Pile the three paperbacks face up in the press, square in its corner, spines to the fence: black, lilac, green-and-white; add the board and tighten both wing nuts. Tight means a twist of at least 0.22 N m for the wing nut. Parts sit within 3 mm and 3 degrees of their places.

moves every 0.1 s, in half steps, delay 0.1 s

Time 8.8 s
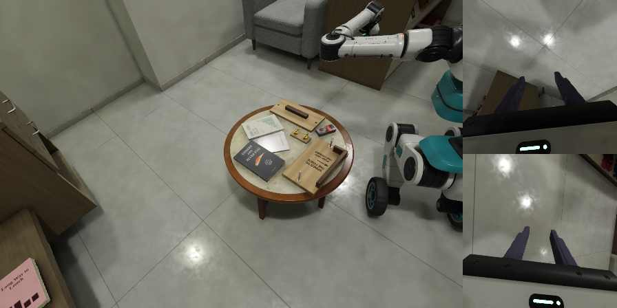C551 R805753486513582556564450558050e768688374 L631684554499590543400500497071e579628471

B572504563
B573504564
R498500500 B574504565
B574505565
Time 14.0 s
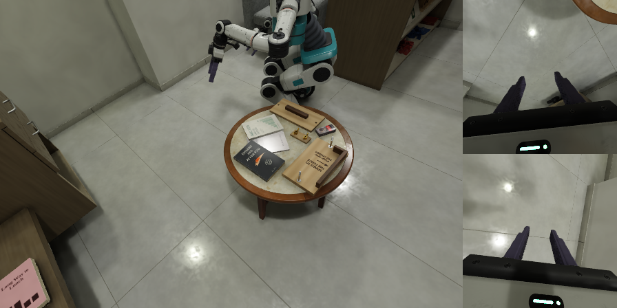C551 R496753713443582508436450559050e610688686 L444684533458590495512500401071e531629489

B558503549
R500500500 B561503552
B564503554
L502500500 B566503556
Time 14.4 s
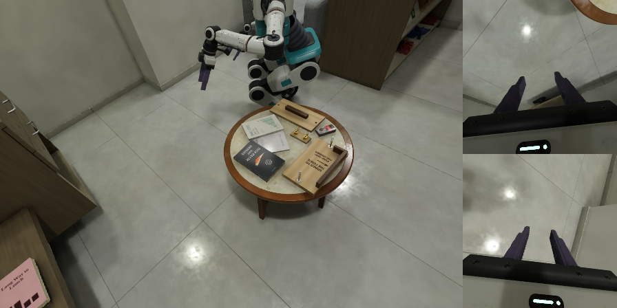C551 R457753702443582499428450549050e575688693 L433684516459590488527500404071e526628486

B569504558
B571504559
B572504561
B572504562
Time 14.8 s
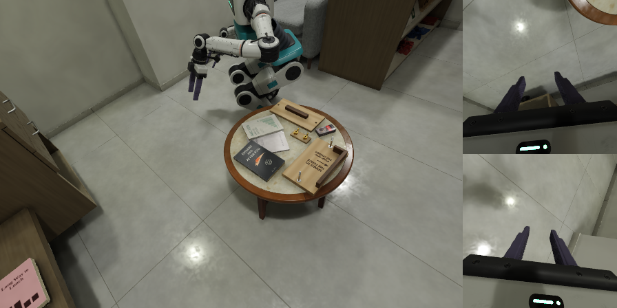C551 R414753683444582489421450535050e532688694 L423684495462590481543500410071e520628482

B573505562
B574505562
B575504563
B574504563
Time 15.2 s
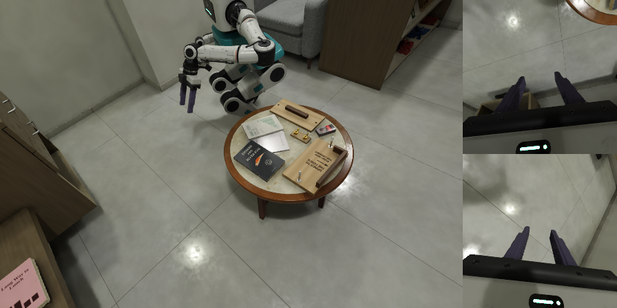C551 R374753653447582479415450519050e487688687 L418684471466590474560500420071e515628476

B574504562
B573504561
B571504560
B569504559
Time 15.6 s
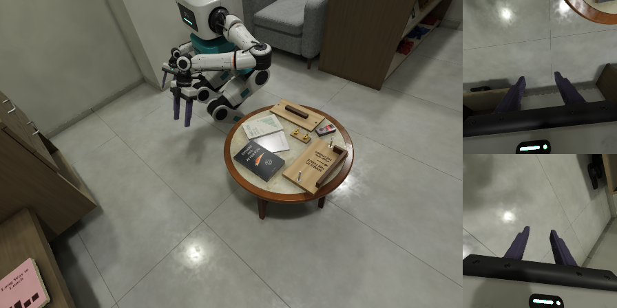C551 R339753617452582469413450503050e444688672 L417684447471591469574500433071e511628470

B568504558
B566503556
B563503553
B560503551
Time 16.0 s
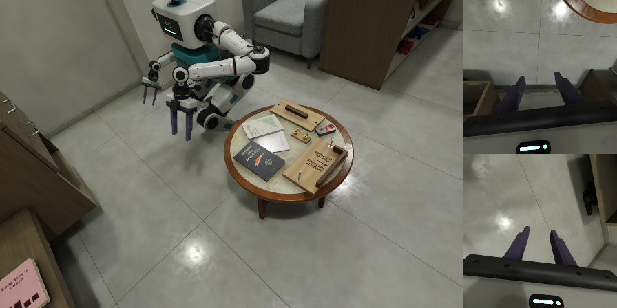C551 R313753579458582461414450488050e407688651 L420684425477591464584500446071e509628464

B557503548
B554502545
B550502542
B546501539
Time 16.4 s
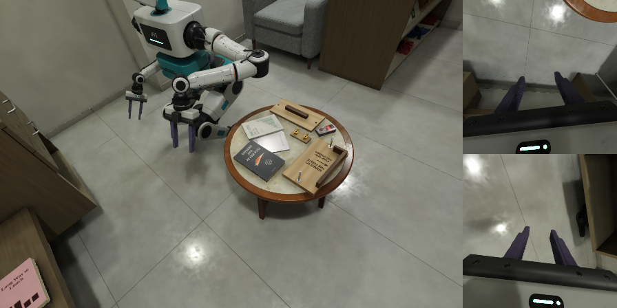C551 R298753544464582456417450476050e379688628 L425684407483591461591500459071e508628458

L500500500 B542501536
B538501532
B533501528
B529501524
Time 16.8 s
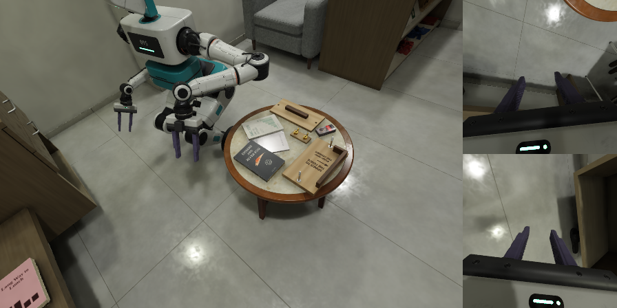C551 R290753518469582452420450467050e361688608 L431685394487591460595500469071e507628454

L498498500 B524501520
B519500516
R500500502 L498500498 B514500512
B509500508
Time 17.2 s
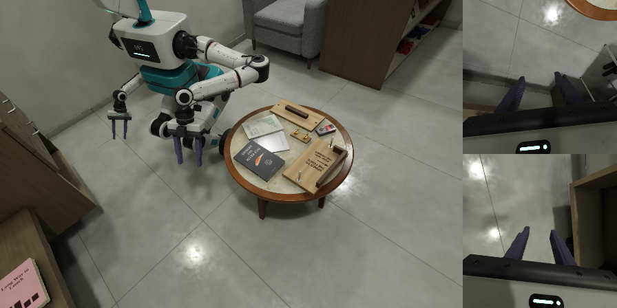C551 R286753503472582450422450463050e351688596 L434684388489591459597500474071e507629451

hold
hold
hold
hold
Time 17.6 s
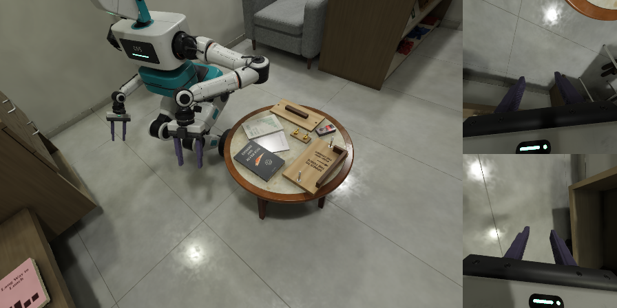C551 R286753501472582450422450462050e350688594 L434684386490591459597500475071e507629450

hold
B504500504
B513500511
B525500520
B537501529
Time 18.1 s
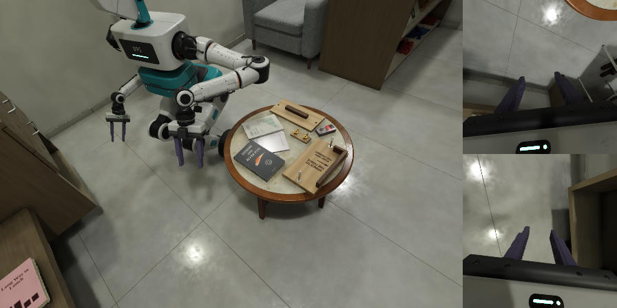C551 R285753497473582449423450461050e348688591 L436684385490590458597500477071e507629450

L502502500 B546502537
R500500498 B553502543
B559502548
B563503551
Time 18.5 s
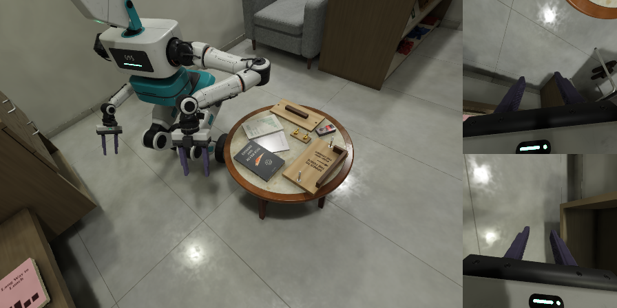C551 R282753468478582447427450453050e334688569 L443684373495590458599500487071e508629446

B566504553
R502500500 B566504554
B564503553
B560502549
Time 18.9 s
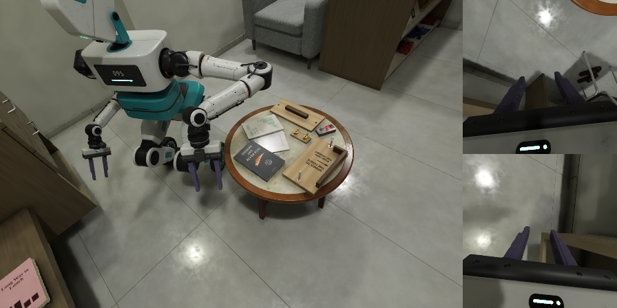C551 R283753425487582444436450442050e318688532 L457685357501591457600500503071e509629438

B555502544
B547502539
B538502532
B529501524
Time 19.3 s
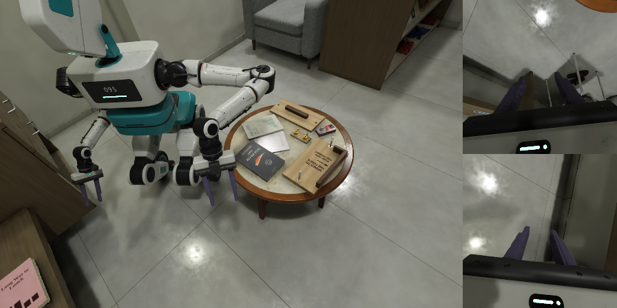C551 R289753388495582443444451433050e309688499 L471685344507591458599500517071e511629433

R498500502 B518500515
L498498498 B507500506
B501500504
B499500509
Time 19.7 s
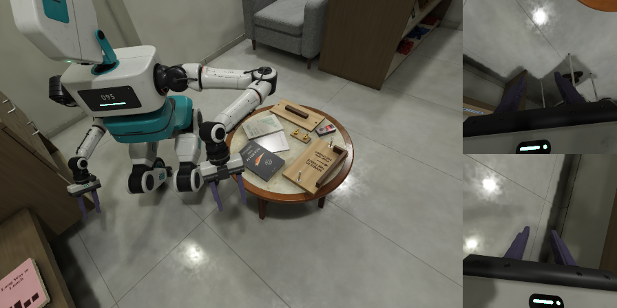C551 R292753375498582443448450431050e306688487 L476685340509591459598500522071e512629430

B500500517
B501500524
L502500502 B501500530
B501500536
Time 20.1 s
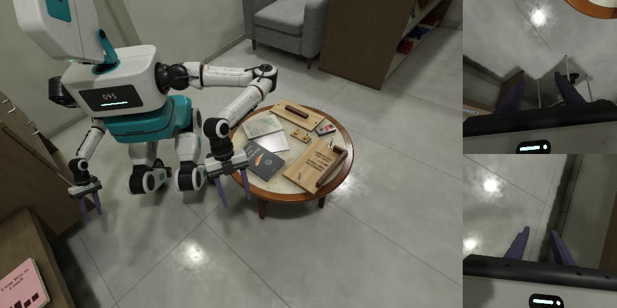C551 R296753371501582443451450428050e305688484 L481684345511590459596500526071e513630437

L500500502 B502500543
R502500498 B502500549
B501500554
B501500559
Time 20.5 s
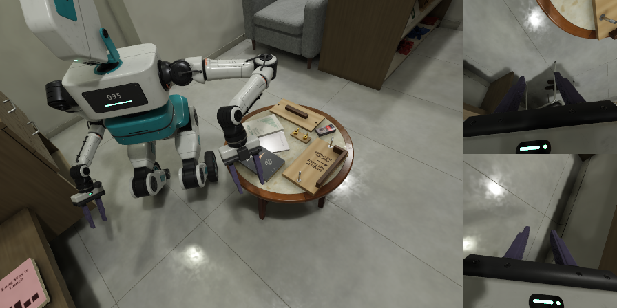C551 R307753361508582443460450423050e302688474 L495684359517590461592500538071e514629454

B502500564
L502500502 B502500569
B501500573
B501500576
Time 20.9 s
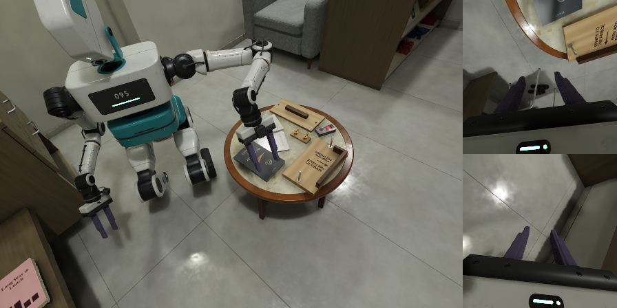C551 R327753349519582446476450417050e301688459 L511684383524591465583500555071e512628480

B502500578
B502500580
B502500582
B502500584
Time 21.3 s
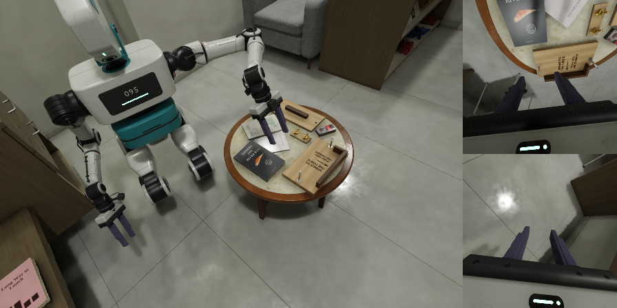C551 R354753340531582452496450413050e302688441 L525684417531590471568500573071e503628511

B502500584
B502500584
B502500583
B502500582
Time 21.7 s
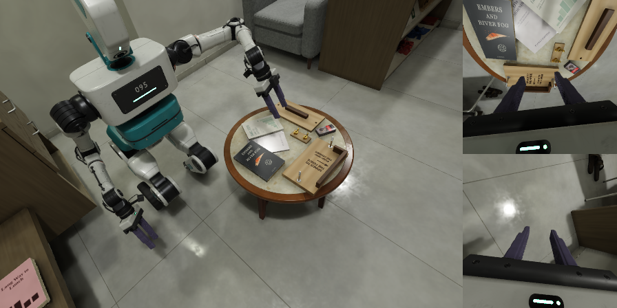C551 R384753338542582461518450415050e309688422 L530684455538590480547500588071e485628541

B502501581
B502501579
B502500576
B501500572
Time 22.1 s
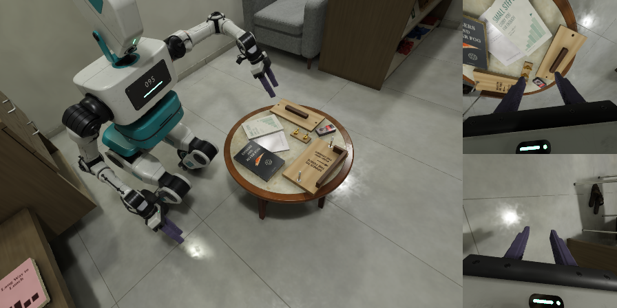C551 R414753343550582473539450422050e320688406 L526684493541590490524500597071e461628565

B501500568
B501500564
B502500559
B502500554
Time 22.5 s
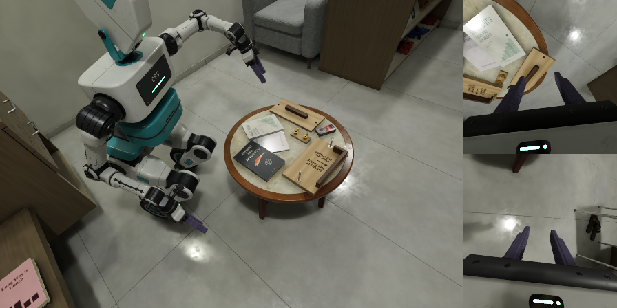C551 R436753353555582484554450432050e332688395 L515684523543590499503500600071e437628580

L500502498 B501500548
B501500543
B501500537
L502500500 B501500530
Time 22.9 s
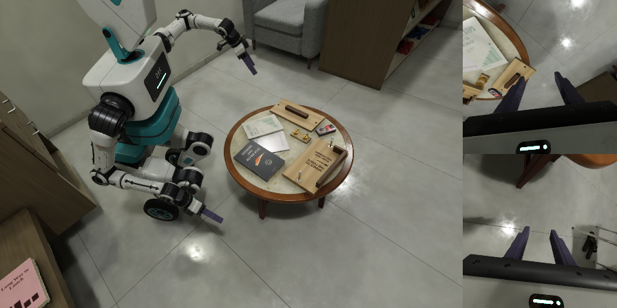C551 R452753363557582492564450441050e342688388 L504685542542590505488500599071e418628587

B500500523
R498500498 B500500516
L502500498 B500500510
L502500498
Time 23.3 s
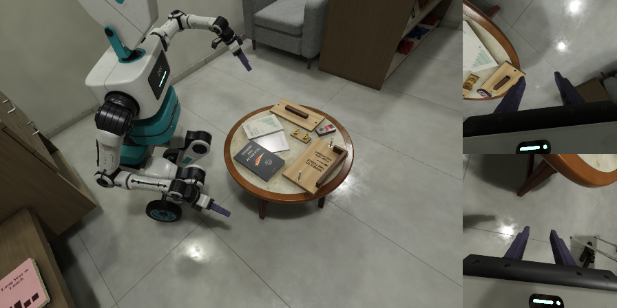C551 R458753368557582496568450446050e347688386 L497685551542590508481500598071e408629589

hold
hold
hold
R500502500 L500502500
R500514500e500514500 L500514500e500514500
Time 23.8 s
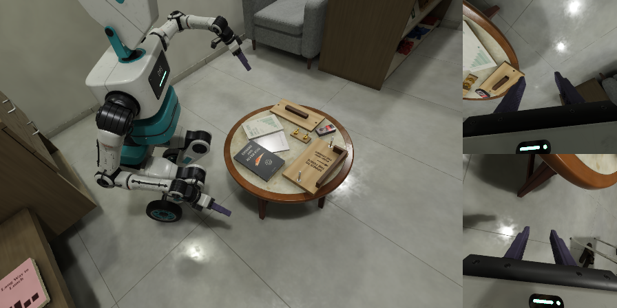C551 R459753369557582497568450446050e347688385 L497685552542590509480500598071e408630589

R500530500e500532500 L500530500e500532500
R500542500e500542500 L500542500e500542500
R500544500e500542500 L500544500e500542500
R500538500e500542500 L500540500e500540500
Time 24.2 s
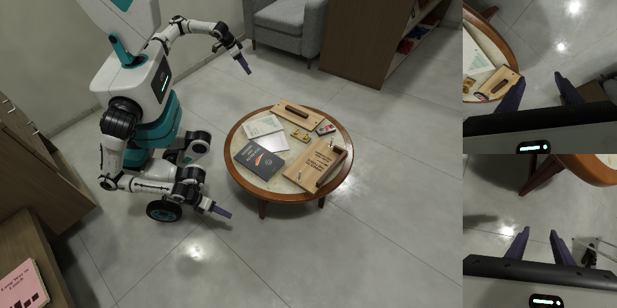C551 R459761368557582497568450446050e347694385 L497692552542591509480500598071e408635589

R500524500e500530500 L500524500e500528500
R500508500
hold
hold
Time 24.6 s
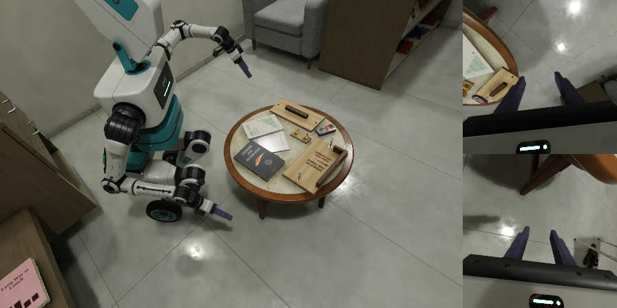C551 R459765368557582497568450446050e347700385 L497696552542590509480500598071e408641589

hold
hold
L503488492498500500500
L508480481496502501500
L517506458494504503500
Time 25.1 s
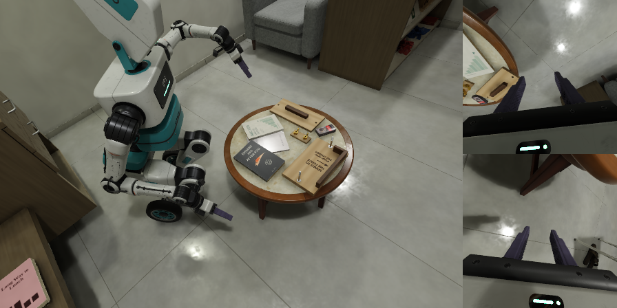C551 R459765369557582497568450446050e347700385 L497695551542591508480500598071e408642589

L524540434490506503500
L528556420488506504500
L528554416490508501500
L527550412492510501500
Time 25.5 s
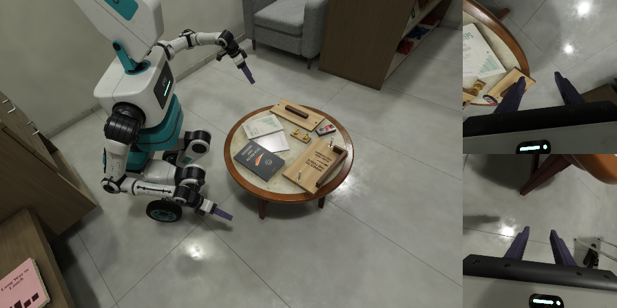C551 R459765369557582497568450446050e347700385 L502701539540592501484506598071e418655584

L525546408494510501500
L520540405494512501500
L518534405496514501500
L518528403500514498500e545544442
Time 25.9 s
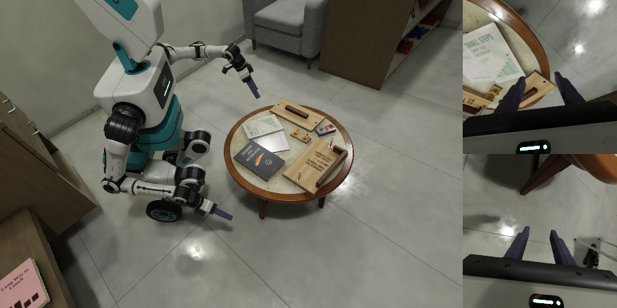C551 R459765369557582497568450446050e347700385 L507711518538592493491511599071e429668574

L516524401501516496500e544540438
L511522400501518496500e542532438
L510518402503518496500e540526438
L508514404503518496500e538520437
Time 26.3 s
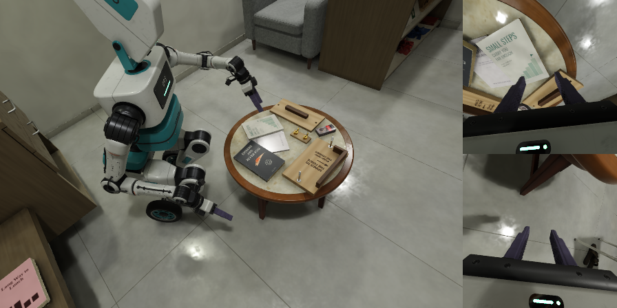C551 R459765369557582497568450446050e347700385 L510717497538592489504510599071e439676560

L507514410503516496500
L504522439501510496500
L502530469501506496500
L501522492
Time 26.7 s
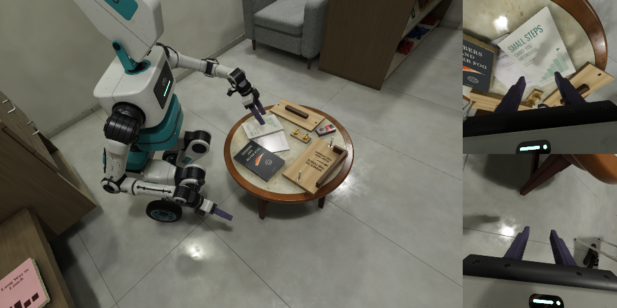C551 R459765369557582497568450446050e347699385 L512720479540591487515507599071e446680548

L500508498
hold
hold
L500520500
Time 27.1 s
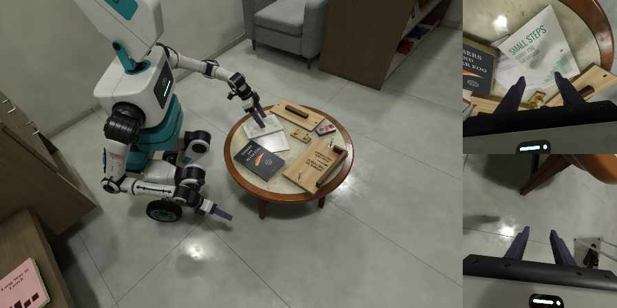C551 R459765369557582497568450446050e347699385 L512723478541590487516507598071e445681548

L500542500
L500546500
L498536500
L493526505
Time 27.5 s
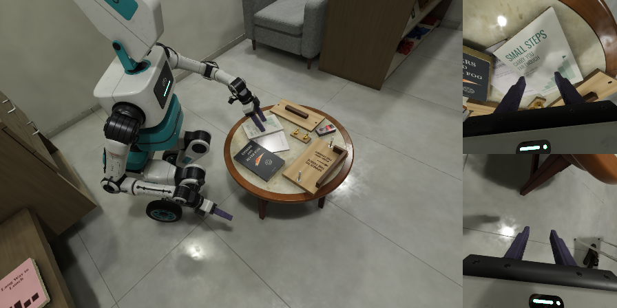C551 R459765369557582497568450446050e347699385 L512731478540591487516507598071e444683548

L485520512500500502500
L471514524505500507500e485504512
L458516538510500513500e486502516
L454520548511500509500
